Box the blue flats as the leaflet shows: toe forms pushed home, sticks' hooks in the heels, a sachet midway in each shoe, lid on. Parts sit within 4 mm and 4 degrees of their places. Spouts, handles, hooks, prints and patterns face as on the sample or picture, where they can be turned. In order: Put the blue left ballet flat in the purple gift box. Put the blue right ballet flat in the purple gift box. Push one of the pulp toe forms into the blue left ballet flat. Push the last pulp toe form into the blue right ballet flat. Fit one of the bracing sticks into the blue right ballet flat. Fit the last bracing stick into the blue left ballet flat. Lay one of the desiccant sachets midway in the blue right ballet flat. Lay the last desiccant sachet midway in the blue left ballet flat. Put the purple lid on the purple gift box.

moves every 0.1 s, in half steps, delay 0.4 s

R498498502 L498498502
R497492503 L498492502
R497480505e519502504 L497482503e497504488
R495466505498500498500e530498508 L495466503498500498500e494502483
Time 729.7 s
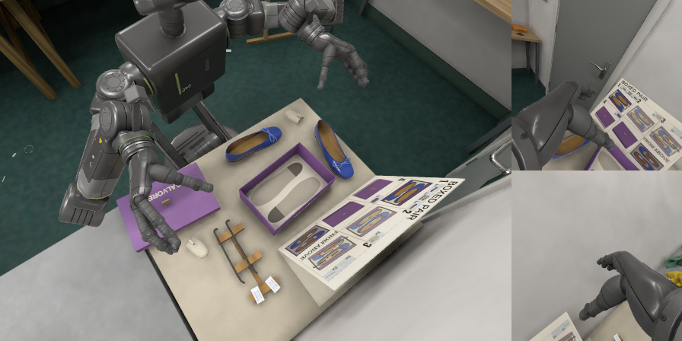C565 R473613282586529458466471411096t515488623i521606624m504606625r487607622l472604602e395667302 L558644380513548413401504488096t515512623i521394624m504394625r487393622l472396602e563661476

R495454505e532486514 L497456505e490492484
R497448505e532476514 L497448505e490482484
R498442502e534468515 L498442502e490476480
R500446500e530468514 L498446500e490474482
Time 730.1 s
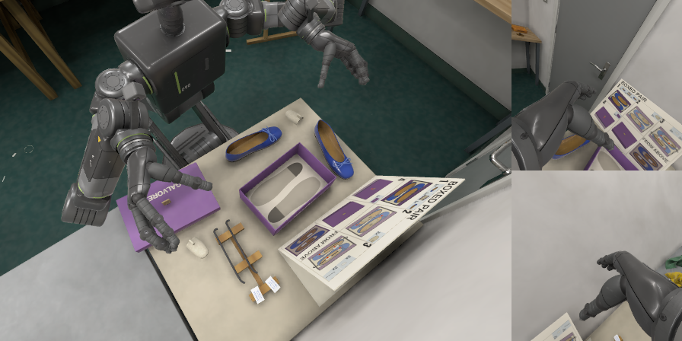C565 R473610282586529458466470411096t515488623i521606624m504606625r487607622l472604602e396666302 L557641380513548413401504488096t515512623i521394624m504394625r487393622l472396602e563661475

R498454500e517470515 L500454500e490474490
R498458502e513470514 L500456502e489474494
R498456502e513468514 L498456502e488472492
R500458502e513468514 L498458502e489474494
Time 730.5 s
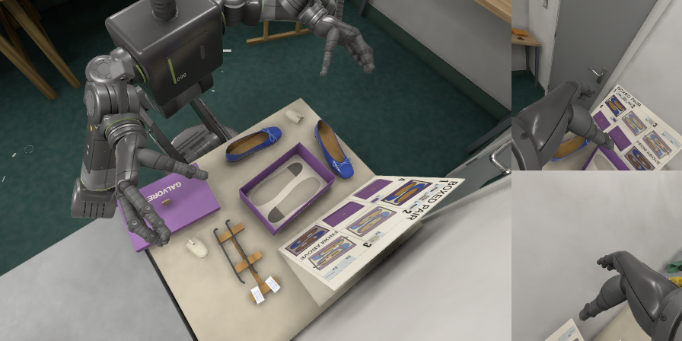C565 R472599283586529458466470411096t515488623i521606624m504606625r487607622l472604602e403662305 L557630381513547413401504488096t515512623i521394624m504394625r487393622l472396602e561658471

R500458500e515468513 L498458500e488472492
R500456500e515468513 L500458500e490472490
R498456500e517468513 L500456500e489474488
R498458502e517470513 L500458500e490474490
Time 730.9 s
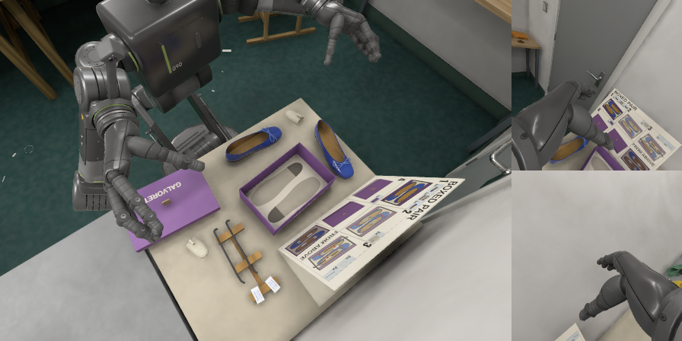C565 R472591282586529458466470411096t515488623i521606624m504606625r487607622l472604602e406655308 L557622381513547413401504488096t515512623i521394624m504394625r487393622l472396602e559652469

R500460502e517470513 L498462502e490476490
R500462500e519470512 L498460502500500500500e489478488
R500462500e519472514 L498462500e489480486
R498462500502500500500e524472515 L500460500e488480482
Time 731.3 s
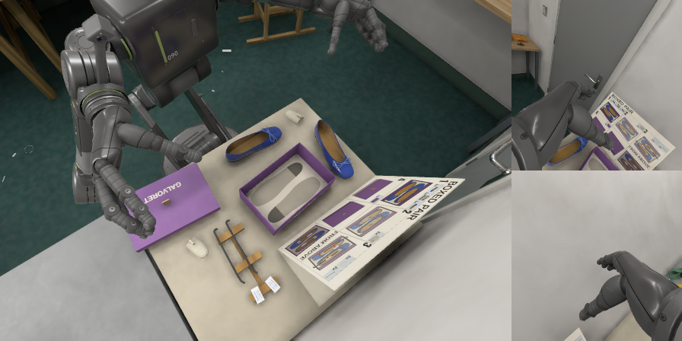C565 R472582282586529458466470411096t515488623i521606624m504606625r487607622l472604602e409649310 L557613380513547413401504488096t515512623i521394624m504394625r487393622l472396602e556647468

R500466502e526476517 L500466500e486488481
R500474500e529486518 L500476500e484496481
Re526500517 L498488502e486508481
Le490510484
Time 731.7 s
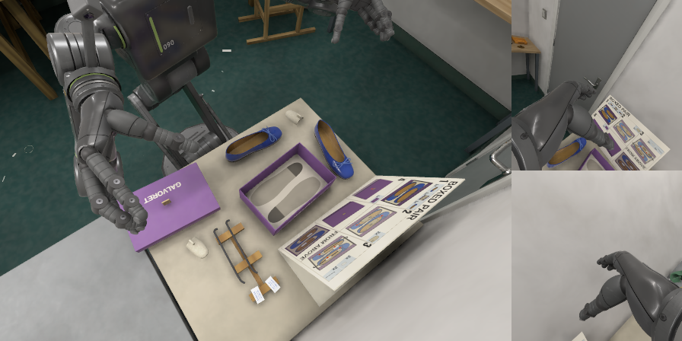C565 R473575282586529458466470411096t515488623i521606624m504606625r487607622l472604602e413643313 L557606380513548413401504488096t515512623i521394624m504394625r487393622l472396602e554642465

hold
L496496501500500500500
R497496503
L498496502
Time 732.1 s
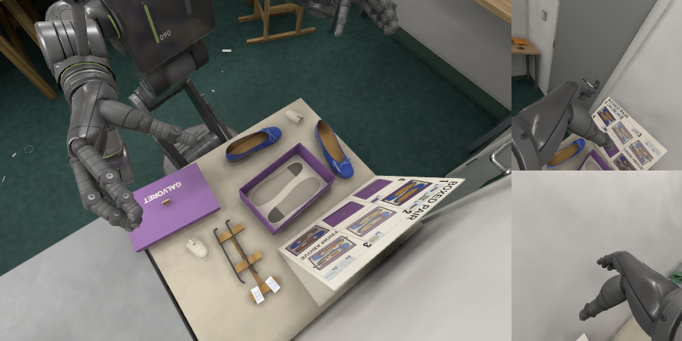C565 R473571282586529458466471410096t515488623i521606624m504606625r487607622l472604602e418640316 L558602380513548413401504488096t515512623i521394624m504394625r487393622l472396602e552641462

B499497503
B495486514
B490471529
R483498496500500500500 B486460541
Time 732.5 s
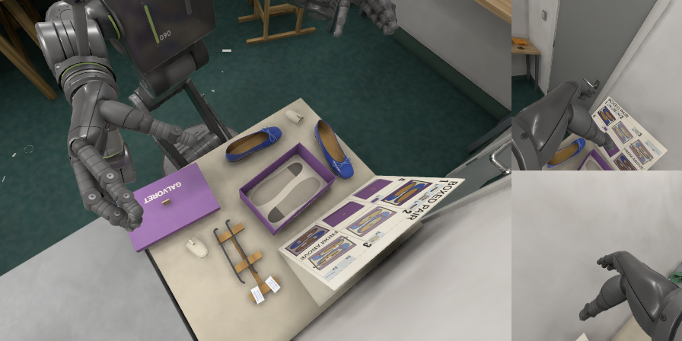C565 R473571282586529458466471411096t515488623i521606624m504606625r487607622l472604602e419640317 L557602380513548413401504488096t515512623i521394624m504394625r487393622l472396602e551642460

B485456544
B486459540
B490471529
B495487514
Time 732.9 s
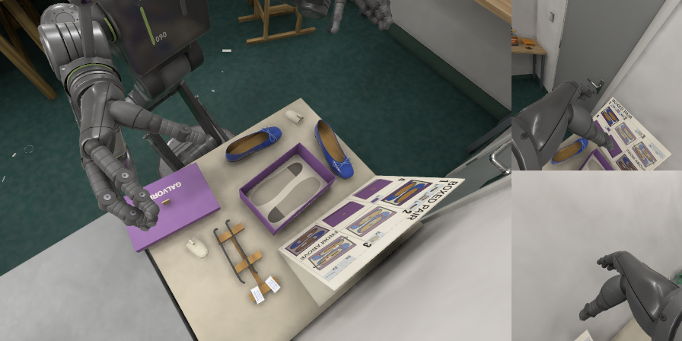C565 R476571282588530463472470409096t515488623i521606624m504606625r487607622l472604602e418641313 L554603385518548414402503482096t515512623i521394624m504394625r487393622l472396602e544642463

R521496514
hold
hold
hold
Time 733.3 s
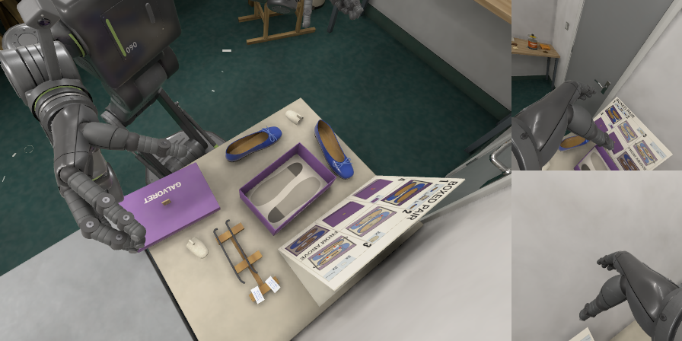C565 R472571277592529473481471406096t515488623i521606624m504606625r487607622l472604602e416640304 L540601388527548417404505472096t515512623i521394624m504394625r487393622l472396602e524642468

hold
hold
L498498500
hold
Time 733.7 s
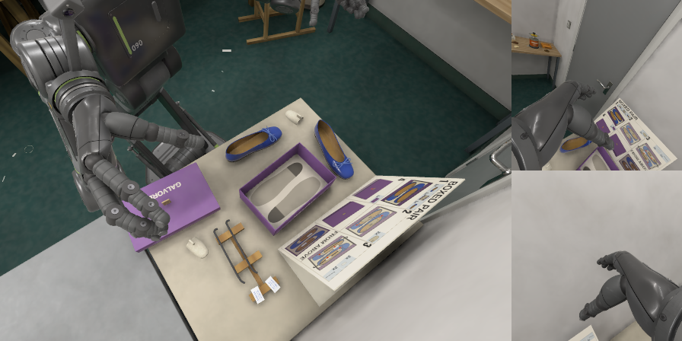C565 R477571280591530473482470406096t515488623i521606624m504606625r487607622l472604602e417640304 L544603391527548416404503472096t515512623i521394624m504394625r487393622l472396602e523642469

hold
hold
hold
Lr500501500
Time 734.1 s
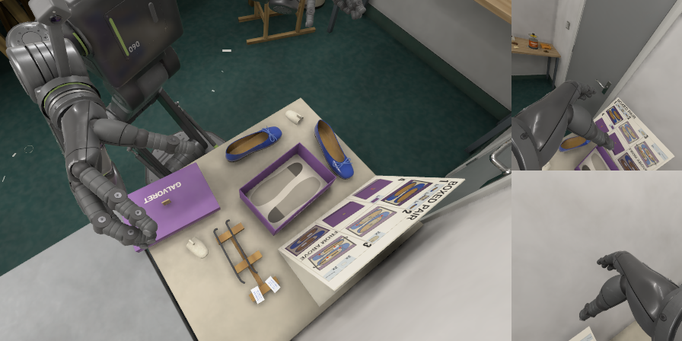C565 R475571278592530473482471406096t515488623i521606624m504606625r487607622l472604602e416640304 L542602389527548416404504472096t515512623i521394624m504394625r487393622l472396602e523642468

Li501500500m501500500r500518501l500505503
Li502500500r501547490l503533506
Lm502500500r502563461l507560489
Li502500500r502546449l507558460
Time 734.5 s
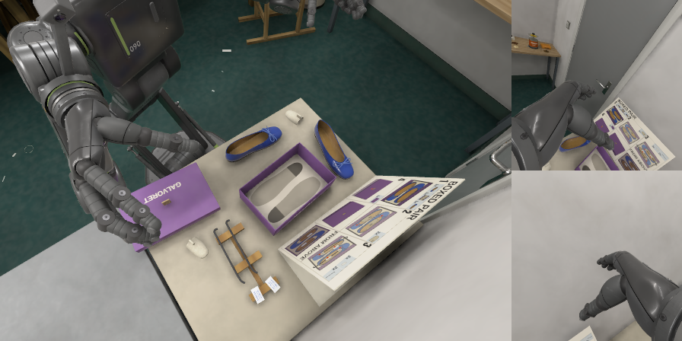C565 R475571279592530473482470406096t515488623i521606624m504606625r487607622l472604602e416640304 L543602390527548416404504472096t515512623i521394624m504394625r487393622l472396602e523642468

Lr501519456l502531454
Lr501503479l501507471
Ll500499488
Lt500498501i500505501m500502500r501500498l501500495
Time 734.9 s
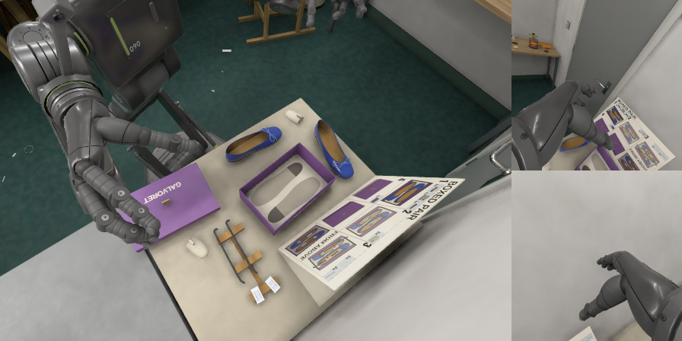C565 R475571279592530473482470406096t515488623i521606624m504606625r487607622l472604602e416640304 L543602390527548416404504472096t515512623i523395624m506394625r489452599l477443602e523642468

L492508500502504500500t500493501i500511501m500508500
L485522499504510501500t500489501i500514501m500512500
L477544497511516502500t500488501i500512500m500512500
L467564497515524501500t500487500i500511500m500512500
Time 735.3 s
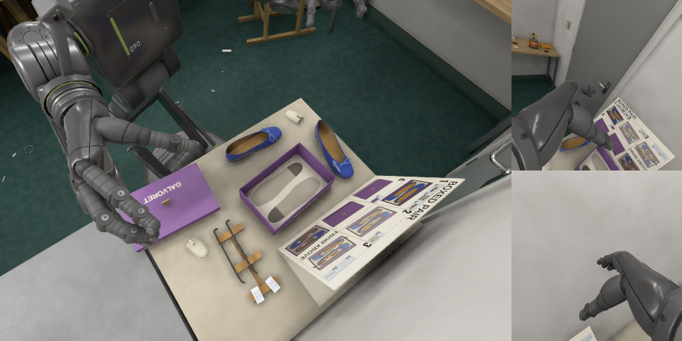C565 R475571279592530473482470406096t515488623i521606624m504606625r487607622l472604602e416640304 L543602390527548416404504472096t515512623i524395624m506394625r490460567l478461562e523642468

L458584495517530503500t500488500i500511500m500512500
L451596492521536502500t500488500i500511500m500512500
L446604489523538501500t500488500i500511500m500512500e469538558
L445604489523540501500t500489500i500512500m500512500
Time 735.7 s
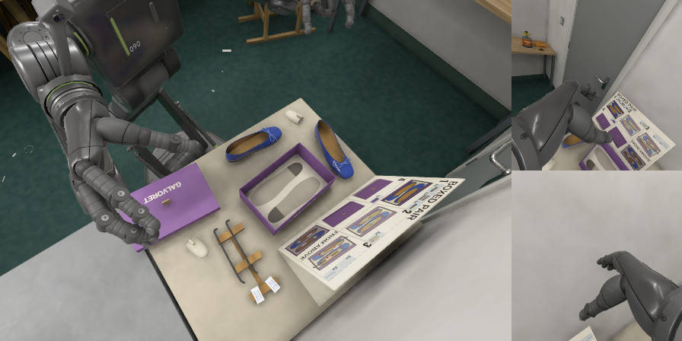C565 R475571279592530473482470406096t515488623i521606624m504606625r487607622l472604602e416640304 L539609389520552417402505480077t515500624i524410626m506407625r491460566l479461560e522645470

L445606489522540499500t500490500i500513500m500512500
L445606489522540497500t500491500i500508500m500512500
L445606489522540495500t500490500i500506500m500505500
L444606487523540493500t500491500i500503500m500505500
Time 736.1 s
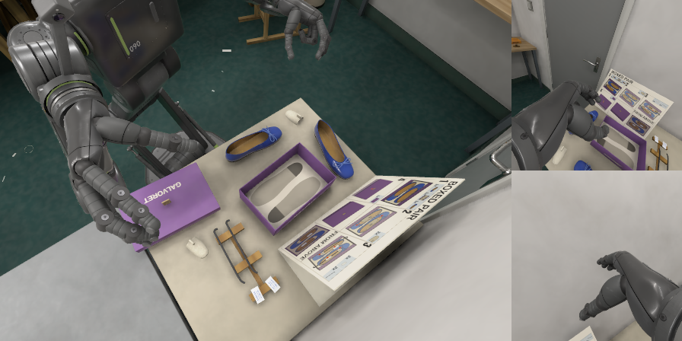C565 R475571279592530473482470406096t515488623i521606624m504606625r487607622l472604602e416640304 L529629387499564423400505505048t515485625i524424626m506421625r491460566l479461560e516654480

L444608487523540493500t500496500m500503500
L444606487521538491500t500498499i500503499m500502499
L444606487520538490500t501490497i499506498m500506498r499500498l500499498
L442606486520540488500t500499500i500500499m500501500r499500500l500499500
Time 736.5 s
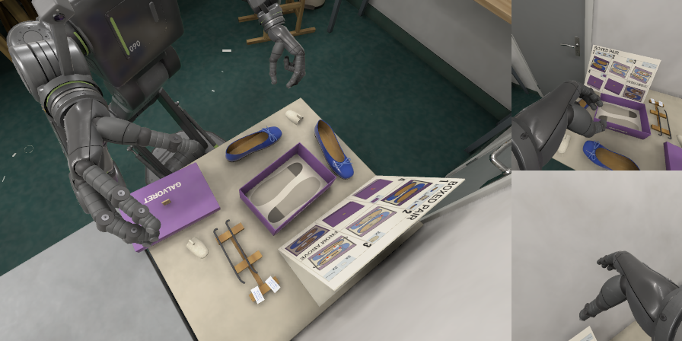C565 R475571279592530473482470406096t515488623i521606624m504606625r487607622l472604602e416640304 L517652385481575437406504534025t515474625i524435626m506433625r491460566l479461560e510660489

L442606486518540488500i500498501
L442606488517538486500r500500501l500500501
L446594489515534486500e489520486
L455580491514530487500e494516483
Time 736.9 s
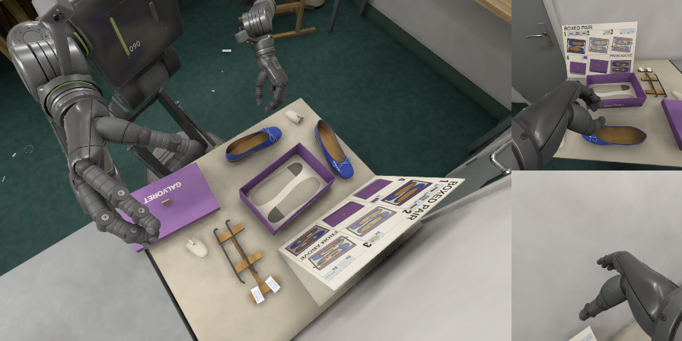C565 R475571279592530473482470406096t515488623i521606624m504606625r487607622l472604602e416640304 L506674383471585456419503558013t516467623i523440624m506438624r490460566l479461559e505664492

L468556493509522492500e495512487
L479536496505514495500e496508491
L489518498503506497500
L494508499
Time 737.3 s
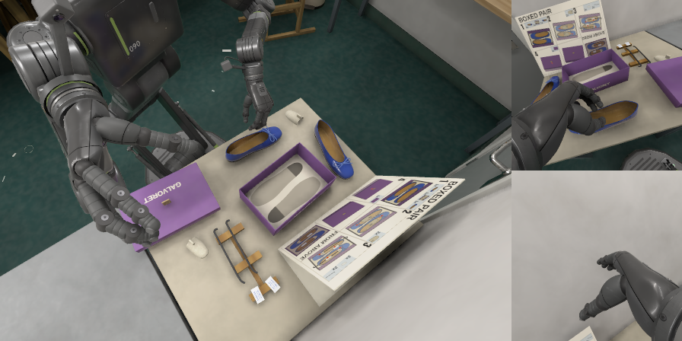C565 R475571279592530473482470406096t515488623i521606624m504606625r487607622l472604602e416640304 L494695381470592474437501577018t515470624i524437626m506437625r490460566l478460559e502669490

hold
L498498502500500500500
hold
hold
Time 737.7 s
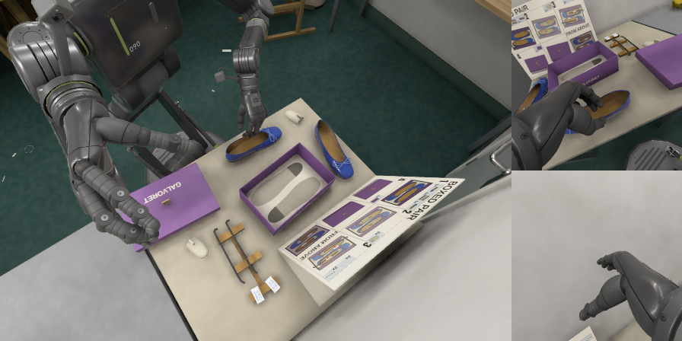C565 R475571279592530473482470406096t515488623i521606624m504606625r487607622l472604602e416640304 L491702380472594481444500583018t515470624i524437626m506437625r490460566l478460559e501671488

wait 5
L496510501
L494524501
L492538500
L492542500t500496500i500504500m500503500
L492538500500498500500t500494500i500506500m500505500
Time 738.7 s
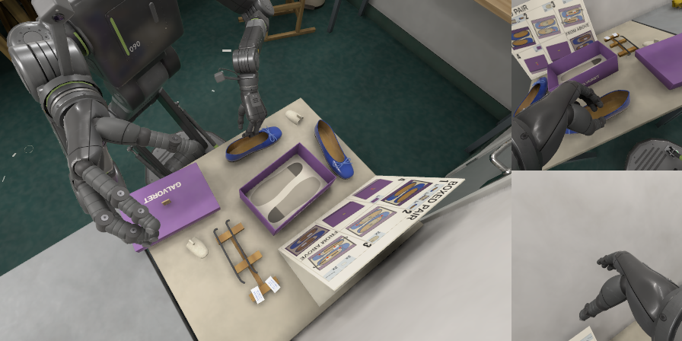C565 R475571279592530473482471406096t515488623i521606624m504606625r487607622l472604602e416640304 L490703380472594481444500583018t515470624i524437626m506437625r490460566l478460559e501671488

L496526499i500507500
L498514500t500495500i500507499m500505500
Lt500495500i500507499m500505500
Li500501500m500505500
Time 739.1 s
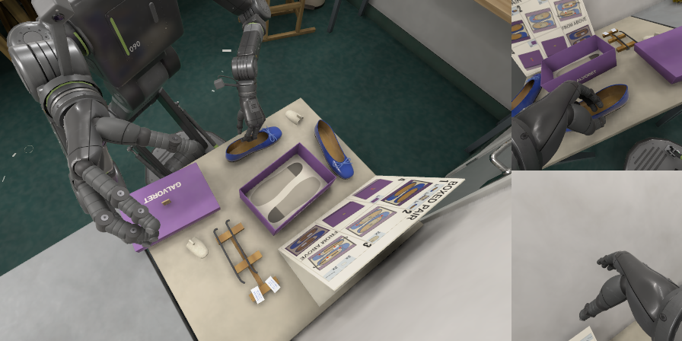C565 R475571279592530473482471406096t515488623i521606624m504606625r487607622l472604602e416640304 L489710380471594481444500583015t515468624i524438626m506438625r490460566l478460559e498673488

Lt500496498i499502499m500502499
Lt501485494i498507497m500506496r500500498l501500498
Lt502476489i497513495m499511494r500500497
Lt503474488i497514494m499513493l501500497
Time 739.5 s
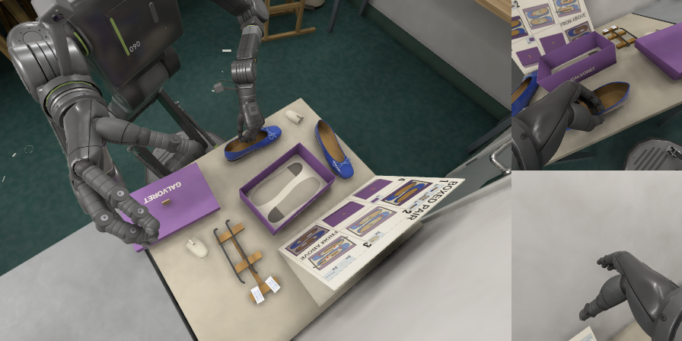C565 R475571279592530473482471406096t515488623i521606624m504606625r487607622l472604602e416640304 L489713380472594481443500582004t515463625i524445626m506444626r490460566l478460559e497675488

Lr500500497
Lr500500497l501500498
L500492500l500500498
L500478500r500500497l500500498
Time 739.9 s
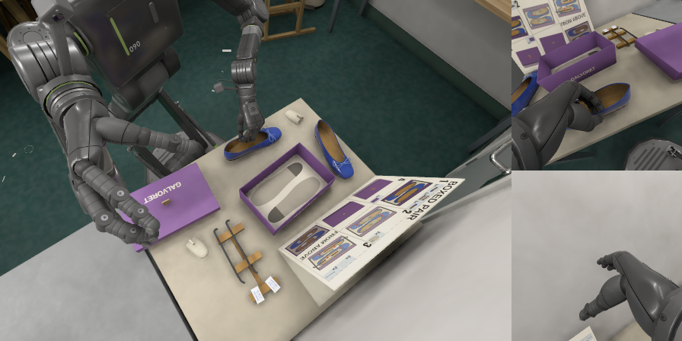C565 R475571279592530473482470406096t515488623i521606624m504606625r487607622l472604602e416640304 L489713380472594481443500582000t515461624i524446625m506444625r490460564l479460558e497675488

L500460498
L502444498r500499497l500499498
L506436489
L515432476498498498500
L527432455497496497500r500499498l500499498
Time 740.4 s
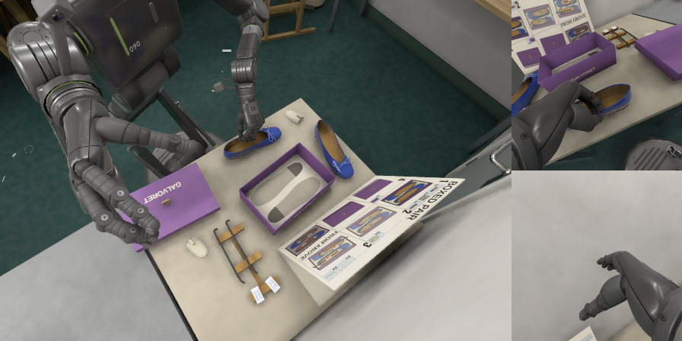C565 R475571279592530473482470406096t515488623i521606624m504606625r487607622l472604602e416640304 L489712380472594481443500582000t515460623i524446625m506445625r490460561l479460555e497674488

L540432436495494497500
L550438420495494497500
L555450413495494495500i497514494r500499499e526482413
L558466408495494495500
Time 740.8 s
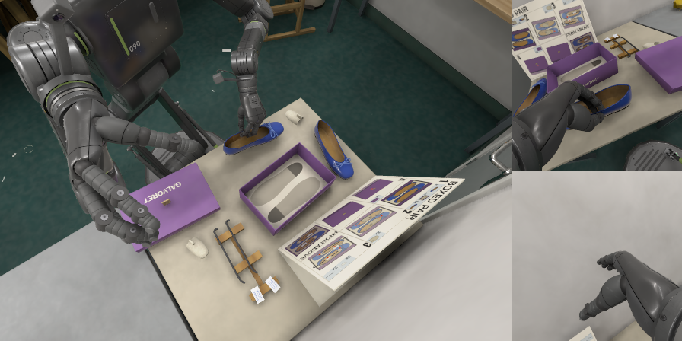C565 R475571279592530473482470406096t515488623i521606624m504606625r487607622l472604602e416640304 L490700377472594480443501582000t515460623i524446625m506445625r490459558l478459553e501672484

L559482405493492495500
L561492403493492495500
L561496403495492495500
L555498413495492495500
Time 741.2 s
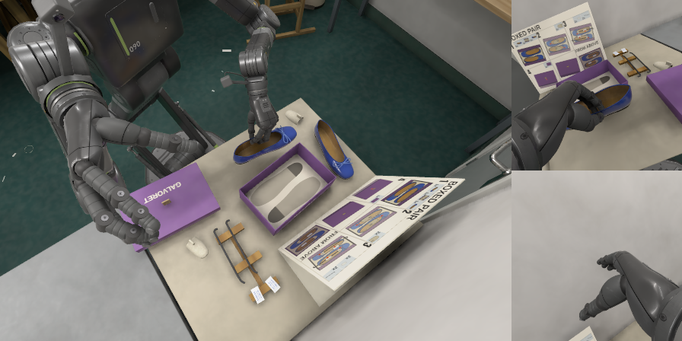C565 R475571278591530473481471406096t515488623i521606624m504606625r487607622l472604602e416640304 L500688362475594476440504580000t515460623i524446625m506445625r490458557l478459551e507670468

L549498424495494495500
L537498443495496497500
L525498462495496497500
L516498480
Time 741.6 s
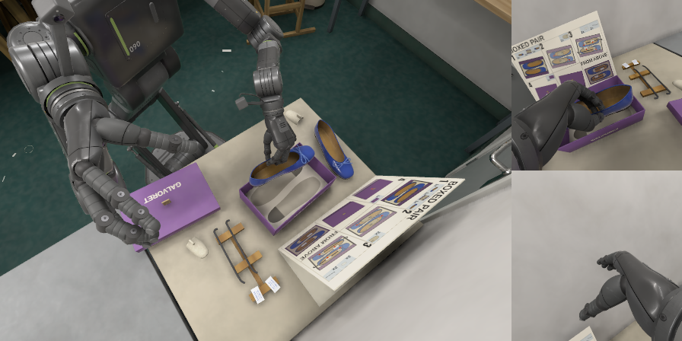C565 R475571278591530473481471406096t515488623i521606624m504606625r487607622l472604602e416640304 L513686342479594472436508576000t515460623i525447625m506445625r490458556l478459551e508667450

L509498492
hold
L500498500
hold
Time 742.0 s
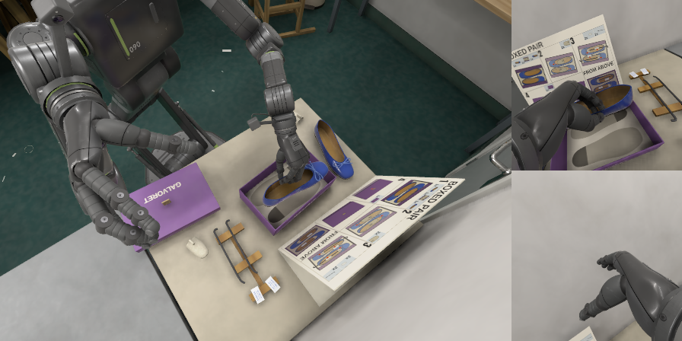C565 R475571278592530473482471406096t515488623i521606624m504606625r487607622l472604602e416640304 L521686329481593469434511574000t515460623i525447625m506445625r490458556l478459551e507664438

hold
Lt504476489m499513493r499499499
hold
hold
L501498506i495514493
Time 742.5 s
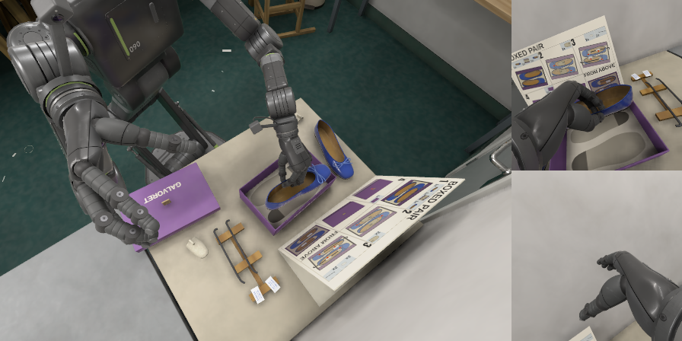C565 R475571278592530473482471406096t515488623i521606624m504606625r487607622l472604602e416640304 L522686327482593468434512574000t515460623i525447625m506445625r490458556l478459551e506663437

hold
hold
hold
L498508502502494500500
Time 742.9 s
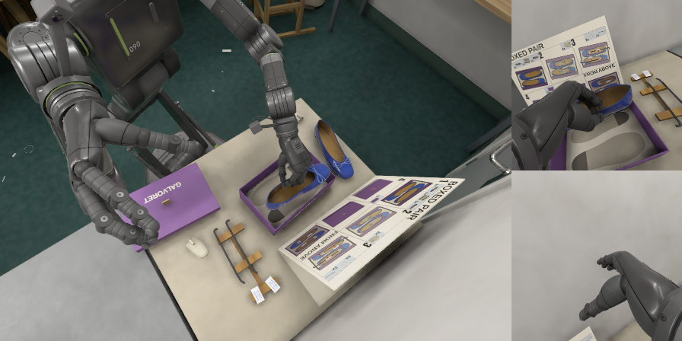C565 R475571278592530473482471406096t515488623i521606624m504606625r487607622l472604602e416640304 L522686327482593468434512574000t515460623i525447625m505445625r490457556l478458551e506663437

L500522502504488499500
L500542502504484499500
L502558502504484499500e483516496
L500568502504488499500
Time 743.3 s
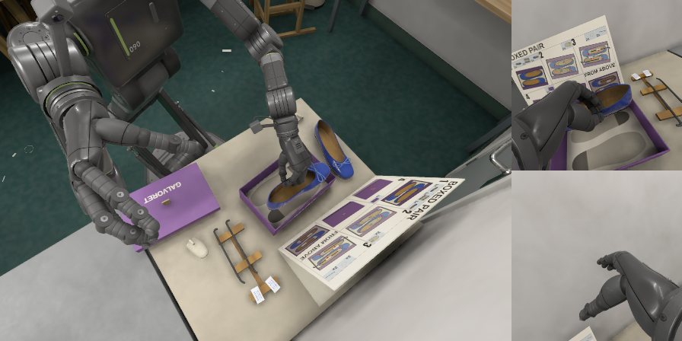C565 R475571278592530473482471406096t515488623i521606624m504606625r487607622l472604602e416640304 L522686327482593468433512573000t515460623i524446625m505445625r490457556l478458551e506663437

L500568502
L499560504
L501544504500498498500
L500530502
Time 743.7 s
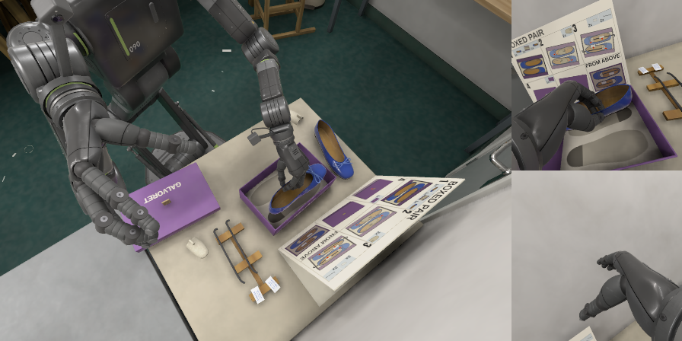C565 R475571278592530473482471406096t515488623i521606624m504606625r487607622l472604602e416640304 L523696327486594470426510566000t515460623i524446625m505445625r490457556l478458551e503666436

L498520502
L498510502
L498504502
hold
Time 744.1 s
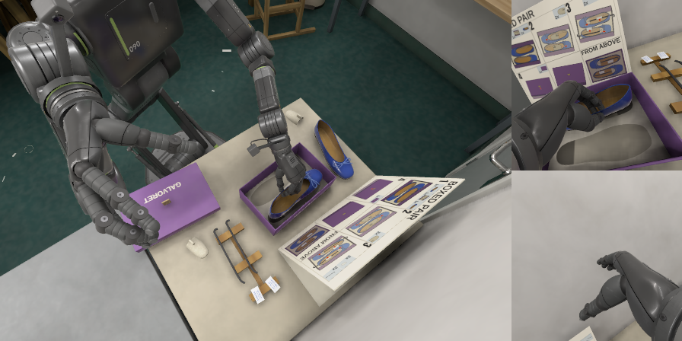C565 R475571278592530473482471406096t515488623i521606624m504606625r487607622l472604602e416640304 L523707327487595470425510565000t515460623i524446625m505445625r490457556l478458551e500670437

hold
Li496516493
hold
hold
